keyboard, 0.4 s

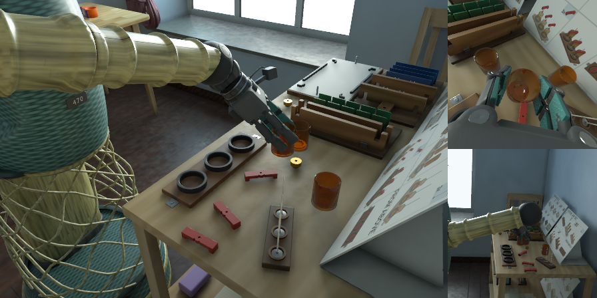R 119 439 681, 67 74 0, 0 0 -100, 53. Camera 1343, -2 57 82, 100 4 0

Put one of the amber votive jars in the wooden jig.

> a90 f3 w8 x9
